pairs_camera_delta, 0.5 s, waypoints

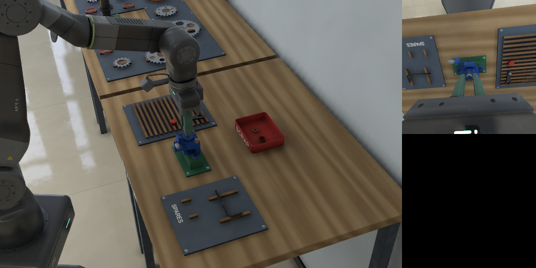R -36 -22 1339, 5 77 63, -33 -58 74, 18. Base. Camera 941, -5 -77 -63

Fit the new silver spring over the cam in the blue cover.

position x=+2 y=+16 z=+15 grip=-18 | base forward=+0 left=+0 turn_left=+0.0
